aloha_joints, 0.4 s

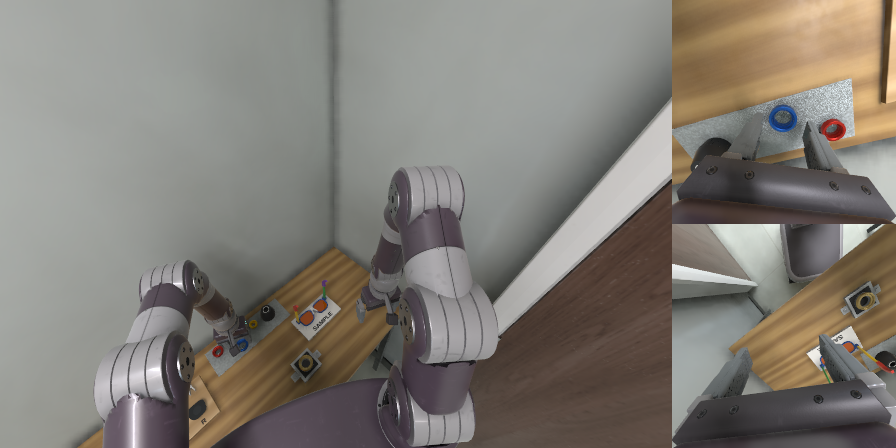R joints 15 20 29 123 0 8 -15, 322 -259 234, 0 0 -100, 0 100 0, 94. L joints -2 68 19 82 1 11 1, 457 175 43, 0 0 -100, 0 100 0, 56. Torso joints 890. Base. Camera 21 -27 949, 68 -23 -70, -33 -95 0
[-0.034, 1.192, 0.324, 1.426, 0.014, 0.198, 0.019, 0.60, 0.263, 0.344, 0.510, 2.142, 0.004, 0.147, -0.267, 1.00, 0.890, 0.000, 0.000, 0.000]

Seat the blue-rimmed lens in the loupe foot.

[-0.035, 1.203, 0.324, 1.417, 0.014, 0.196, 0.021, 0.60, 0.263, 0.344, 0.509, 2.142, 0.004, 0.147, -0.267, 1.00, 0.889, 0.000, 0.000, 0.000]
